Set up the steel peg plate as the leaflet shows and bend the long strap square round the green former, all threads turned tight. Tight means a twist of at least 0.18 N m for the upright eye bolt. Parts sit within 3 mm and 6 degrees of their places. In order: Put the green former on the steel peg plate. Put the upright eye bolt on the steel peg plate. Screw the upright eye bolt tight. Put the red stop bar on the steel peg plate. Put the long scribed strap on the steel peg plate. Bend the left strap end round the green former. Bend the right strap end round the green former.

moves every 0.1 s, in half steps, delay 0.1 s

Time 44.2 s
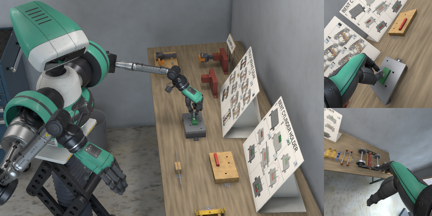C535 R456738496501600500594499467096t515488623i521606624m504606625r487607622l472604602e373749506 L528839714500600502419499559000t516457623i517448624m507457571r490460563l479461557e429781747

L498494499498608499500t501490496m500500497r500500497
L498494499500612500500m500500497l500500498
L498494499501612498500m500500497r500500497l500500498
L498494499501612498500
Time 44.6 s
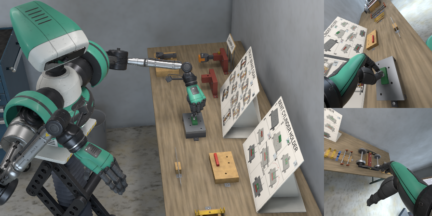C535 R456738496501600500594499467096t515488623i521606624m504606625r487607622l472604602e373749506 L528839715501600501483499599000t515457623i517448625m507456568r490460560l479460554e445779743

L498494499500612500500m500500497r500499497l500499498
L498494499502612501500
L500494500503612499500t502489496m500500497l500499498
L500494500503582499500
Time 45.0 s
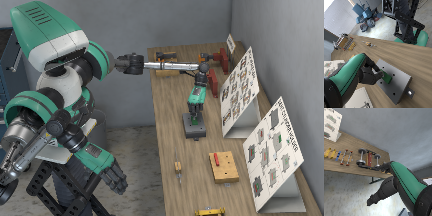C535 R456738496500600500594500467096t515488623i521606624m504606625r487607622l472604602e373749506 L528839715501600499558500581000t515458623i517449625m507456565r490459558l479459552e464779730

L498494499502538501500i502510496m500499498r500499499
L498494499i502509496l500499499
Lt500492497i501506497m500499499
hold
